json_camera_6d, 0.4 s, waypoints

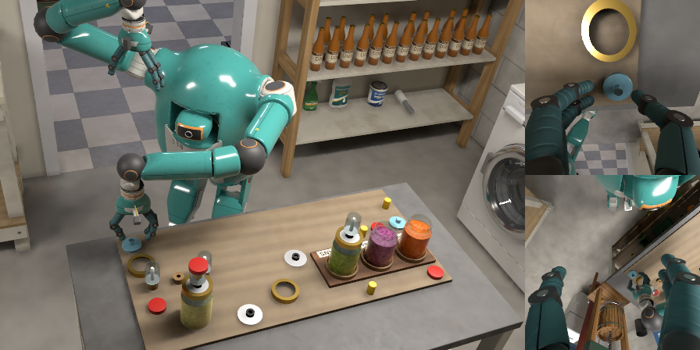R -350 -270 1649, -10 77 62, 94 29 -20, 126, tips 0 -75 146, 12 74 147, -12 74 147. L -350 162 1646, -9 78 62, -96 9 -25, 51, tips 0 35 146, 12 -34 146, -12 -33 146. Base. Camera 1259, 10 -77 -63
{"right": {"position": [-0.350, -0.270, 1.649], "rotation": [0.336, -0.564, 0.754, 0.936, 0.288, -0.202], "gripper": 0.126, "thumb": [0.000, -0.075, 0.146], "index": [0.012, 0.074, 0.147], "middle": [-0.012, 0.074, 0.147]}, "left": {"position": [-0.350, 0.162, 1.646], "rotation": [0.249, 0.626, -0.739, -0.964, 0.085, -0.252], "gripper": 0.051, "thumb": [0.000, 0.035, 0.146], "index": [0.012, -0.034, 0.146], "middle": [-0.012, -0.033, 0.146]}, "base": [0.000, 0.000, 0.000]}

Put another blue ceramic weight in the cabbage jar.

{"right": {"position": [-0.350, -0.269, 1.649], "rotation": [0.336, -0.564, 0.754, 0.936, 0.287, -0.202], "gripper": 0.126, "thumb": [0.000, -0.075, 0.146], "index": [0.012, 0.074, 0.147], "middle": [-0.012, 0.074, 0.147]}, "left": {"position": [-0.360, 0.163, 1.647], "rotation": [0.249, 0.630, -0.736, -0.963, 0.080, -0.257], "gripper": 0.052, "thumb": [0.000, 0.035, 0.146], "index": [0.012, -0.035, 0.146], "middle": [-0.012, -0.034, 0.146]}, "base": [0.000, 0.000, 0.000]}
